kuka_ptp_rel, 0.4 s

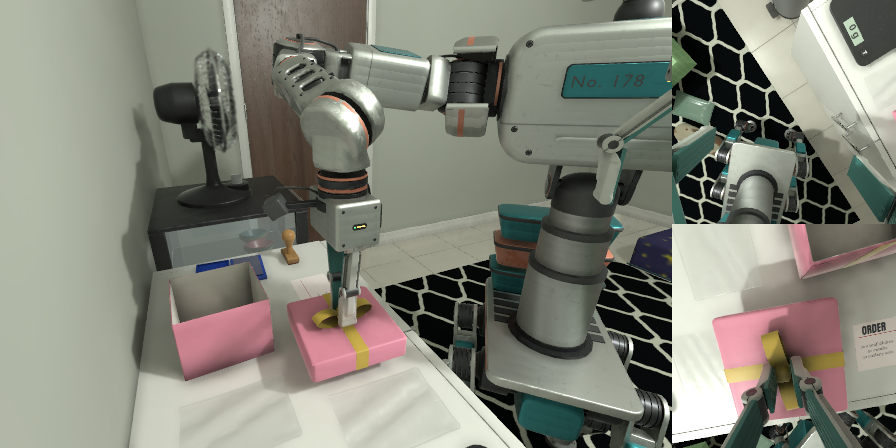R joints 110 59 -116 103 122 -91 114, 537 -393 80, 1 0 -100, -71 -71 0, 17. L joints 118 6 -96 85 -100 108 -136, 495 -29 264, 0 0 -100, 0 -100 0, 144. Torso joints 257. Camera 928 -241 386, -86 -35 -38, -37 93 -2

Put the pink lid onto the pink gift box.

R: PTP_REL {A1 5.70, A2 1.46, A3 2.08, A4 -5.31, A5 7.81, A6 -12.03, A7 -9.88}
R: GRIP(14.1)
L: PTP_REL {A1 -0.02, A2 -0.10, A3 -0.05, A4 -0.19, A5 0.01, A6 0.03, A7 -0.11}
